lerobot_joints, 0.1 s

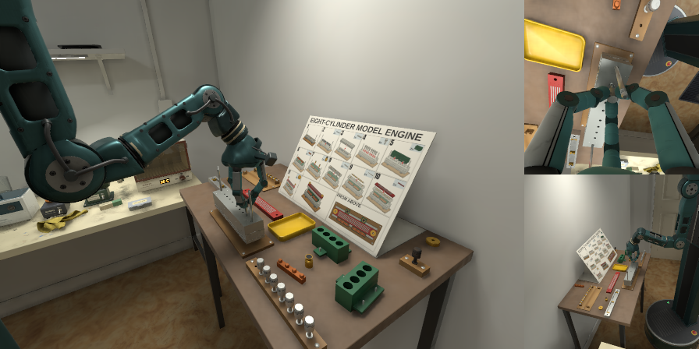R joints 24 -5 117 -19 -80 -154, 347 -160 124, -6 2 -100, -60 80 5, 10, tips 0 -12 152, 12 7 152, -13 7 152. Torso joints 821. Base. Camera -116 -415 395, 85 38 -37, 38 -92 -7
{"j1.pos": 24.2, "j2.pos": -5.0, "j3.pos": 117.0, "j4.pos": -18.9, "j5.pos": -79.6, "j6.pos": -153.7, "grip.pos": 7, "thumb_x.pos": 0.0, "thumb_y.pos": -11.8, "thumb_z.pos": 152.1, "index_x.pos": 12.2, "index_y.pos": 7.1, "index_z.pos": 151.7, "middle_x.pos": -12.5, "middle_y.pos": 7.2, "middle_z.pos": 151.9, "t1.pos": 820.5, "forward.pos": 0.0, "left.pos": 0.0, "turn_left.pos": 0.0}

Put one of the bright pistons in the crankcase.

{"j1.pos": 24.3, "j2.pos": -5.3, "j3.pos": 116.3, "j4.pos": -18.9, "j5.pos": -78.5, "j6.pos": -153.4, "grip.pos": 0, "thumb_x.pos": 0.0, "thumb_y.pos": -4.2, "thumb_z.pos": 148.2, "index_x.pos": 2.2, "index_y.pos": 1.6, "index_z.pos": 146.1, "middle_x.pos": -2.4, "middle_y.pos": 1.8, "middle_z.pos": 146.3, "t1.pos": 820.5, "forward.pos": -0.2, "left.pos": 0.0, "turn_left.pos": 0.0}
